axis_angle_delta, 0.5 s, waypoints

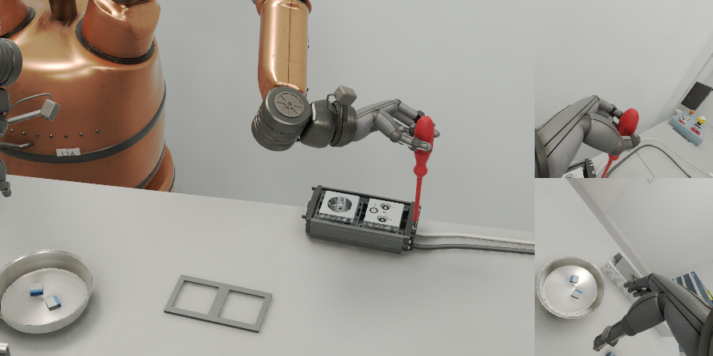R 596 112 142, 0 0 -100, 100 0 0, 81, tips 13 -10 103, 18 89 104, 3 90 105, -11 90 102. L 425 710 222, 28 91 -30, 96 -29 0, 13, tips 13 -21 104, 13 -57 105, 6 -37 61, -9 -34 55. Camera 1452 640 987, -76 -12 -64, -16 99 0

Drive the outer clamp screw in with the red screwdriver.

right position: 0.0 0.0 0.0
left position: 0.1 0.1 -0.4; rotation: 0.03 -0.10 0.99 2.2; gripper: 0.0; thumb: 0.3 -3.1 -1.3; index: 0.5 3.1 -1.5; middle: 0.0 0.0 -0.3; ring: 0.0 0.0 -0.2
